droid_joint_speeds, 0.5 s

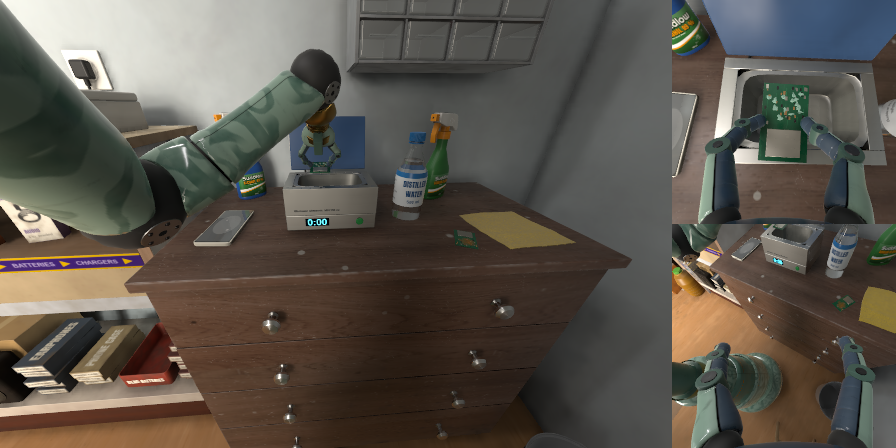R joints 45 45 -27 127 92 -79 74, 341 -58 247, 12 76 -64, 98 -19 -4, 83, tips 0 -50 96, 0 49 97. L joints 20 39 1 109 12 -95 135, 428 386 138, 46 44 -77, 69 -73 -1, 27, tips 0 19 96, 0 -19 97. Torso joints 387. Camera 103 60 243, 67 58 -47, 66 -76 0

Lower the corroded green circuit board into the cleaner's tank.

[0.00, 0.00, 0.00, 0.00, 0.00, 0.00, 0.00, 0.00, 0.000, 0.000, 0.000, 0.000, 0.000, 0.000, 0.07, -0.01, 0.00, -0.15, 0.00, 0.03, -0.03, 0.85, 0.000, 0.000, 0.000, 0.000, 0.000, 0.000, 0.000]
